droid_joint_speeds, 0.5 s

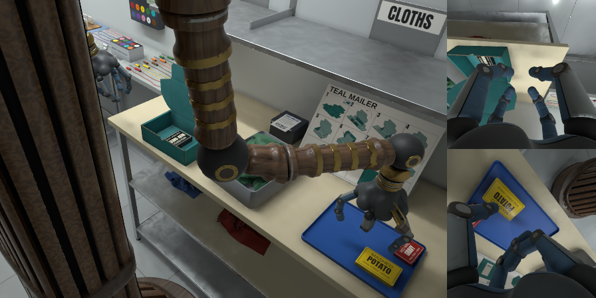R joints -10 5 52 90 -4 -94 -129, 464 -528 976, -1 1 -100, 4 100 1, 130, tips 0 -75 179, -26 0 112, 0 75 179, 16 0 145. L joints 11 -18 31 115 29 -90 -85, 387 462 1052, 34 -17 -93, -62 70 -35, 50, tips 0 35 179, 35 0 178, 0 -35 179, -35 0 179. Torso joints 744. Base. Camera -288 -615 1733, 62 49 -61, 65 -76 4

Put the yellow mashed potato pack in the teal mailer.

[0.26, 0.28, 0.15, -0.28, -0.24, 0.13, -0.38, 0.34, 0.000, 0.000, 0.000, 0.000, 0.000, 0.000, 0.000, 0.000, 0.000, 0.000, 0.000, 0.000, 0.00, 0.00, 0.00, 0.00, 0.00, 0.00, 0.00, 0.74, 0.000, 0.000, 0.000, 0.000, 0.000, 0.000, 0.000, 0.000, 0.000, 0.000, 0.000, 0.000, 0.000, 0.000, 0.000, 0.000]
